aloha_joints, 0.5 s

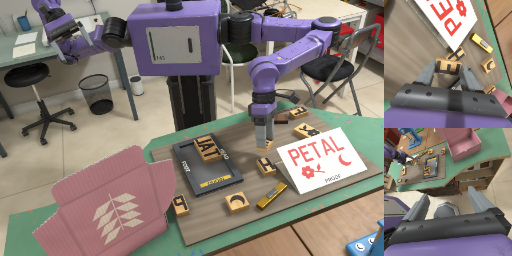R joints 152 119 84 141 -16 -115 -131, 294 -298 319, 50 55 -67, 58 -79 -22, 94. L joints 88 83 90 127 -80 -93 -37, 465 331 86, 34 6 -94, 88 -37 30, 59. Torso joints 724. Base. Camera 1216 276 738, -77 -17 -62, -15 98 -10
[1.541, 1.453, 1.578, 2.225, -1.397, -1.617, -0.650, 0.63, 2.647, 2.075, 1.473, 2.466, -0.283, -2.001, -2.291, 1.00, 0.724, 0.000, 0.000, 0.000]

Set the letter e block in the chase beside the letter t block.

[1.441, 1.314, 1.696, 2.196, -1.407, -1.657, 0.226, 0.53, 2.655, 2.086, 1.461, 2.472, -0.287, -2.006, -2.292, 1.00, 0.727, 0.000, 0.000, 0.000]
